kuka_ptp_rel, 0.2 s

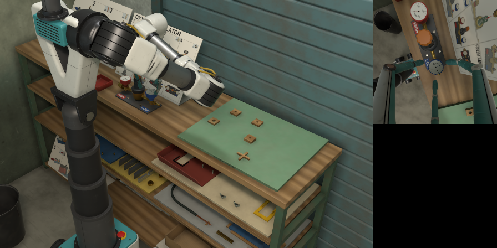R joints 49 22 -72 121 56 -101 136, 420 54 957, 1 13 -99, 65 -75 -9, 69, tips 0 -41 200, 36 20 199, -35 21 199. Torso joints 497. Base. Camera -761 -1120 1971, 62 52 -59, 64 -77 1

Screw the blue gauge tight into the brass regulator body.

PTP_REL {A1 7.93, A2 0.27, A3 -3.94, A4 4.54, A5 7.26, A6 -1.29, A7 8.18}
GRIP(69.8)
